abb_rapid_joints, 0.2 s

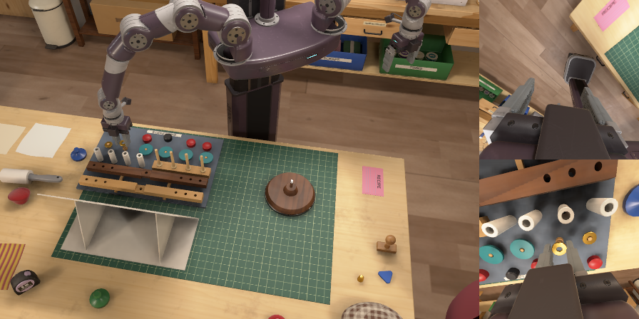R joints 99 62 30 64 0 24 -64, -9 -621 56, 0 1 -100, -57 -82 -1, 29. L joints 35 7 20 127 0 26 -35, 284 343 314, 0 0 -100, 0 -100 0, 94. Torso joints 942. Base. Camera 1168 -665 1311, -57 25 -78, 42 91 -1
T_ROB_R: MoveAbsJ [99.1,62.4,30.2,63.7,-0.1,24.1,-64.1], vmax, fine, tool0;
T_ROB_R: g_MoveTo 29.1;
T_ROB_L: MoveAbsJ [34.7,7.1,20.5,126.5,-0.1,26.0,-34.6], vmax, fine, tool0;
T_ROB_L: g_MoveTo 94.0;
Set_torso [942.5];
Set_base [0.0,0.0,0.0];

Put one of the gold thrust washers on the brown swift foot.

T_ROB_R: MoveAbsJ [97.5,54.2,31.7,69.9,0.0,24.7,-62.6], vmax, fine, tool0;
T_ROB_R: g_MoveTo 22.3;
T_ROB_L: MoveAbsJ [34.8,7.2,20.5,126.4,-0.1,26.0,-34.8], vmax, fine, tool0;
Set_base [0.2,0.2,0.0];
